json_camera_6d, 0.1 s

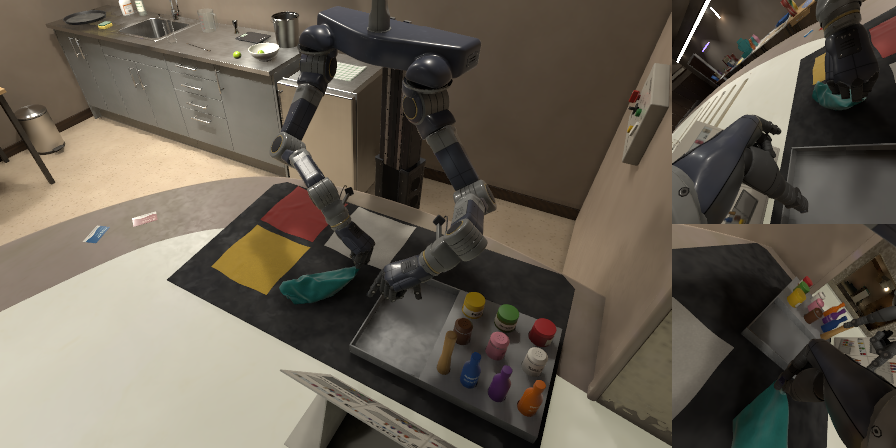R 68 113 1202, -3 81 59, 88 30 -38, 0, tips 6 48 122, 19 40 122, 7 46 62, -10 43 56, -22 42 51. L 141 170 1012, -7 74 67, 100 5 4, 72, tips 15 12 123, 15 -106 124, 6 -44 74, -10 -40 66, -22 -39 59. Base. Camera 989, -4 -74 -67
{"right": {"position": [0.068, 0.113, 1.202], "rotation": [0.482, -0.505, 0.716, 0.876, 0.301, -0.377], "gripper": 0.000, "thumb": [0.006, 0.048, 0.122], "index": [0.019, 0.040, 0.122], "middle": [0.007, 0.046, 0.062], "ring": [-0.010, 0.043, 0.056], "little": [-0.022, 0.042, 0.051]}, "left": {"position": [0.141, 0.170, 1.012], "rotation": [0.008, -0.668, 0.744, 0.998, 0.054, 0.038], "gripper": 0.072, "thumb": [0.015, 0.012, 0.123], "index": [0.015, -0.106, 0.124], "middle": [0.006, -0.044, 0.074], "ring": [-0.010, -0.040, 0.066], "little": [-0.022, -0.039, 0.059]}, "base": [0.000, 0.000, 0.000]}

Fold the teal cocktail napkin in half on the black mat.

{"right": {"position": [0.084, 0.123, 1.217], "rotation": [0.482, -0.535, 0.694, 0.876, 0.298, -0.379], "gripper": 0.000, "thumb": [0.017, 0.067, 0.115], "index": [0.021, 0.028, 0.115], "middle": [0.007, 0.045, 0.063], "ring": [-0.011, 0.043, 0.056], "little": [-0.022, 0.042, 0.051]}, "left": {"position": [0.141, 0.170, 1.012], "rotation": [0.008, -0.669, 0.744, 0.998, 0.054, 0.038], "gripper": 0.072, "thumb": [0.015, 0.013, 0.123], "index": [0.015, -0.106, 0.124], "middle": [0.006, -0.044, 0.073], "ring": [-0.010, -0.040, 0.066], "little": [-0.021, -0.039, 0.058]}, "base": [0.000, 0.000, 0.000]}
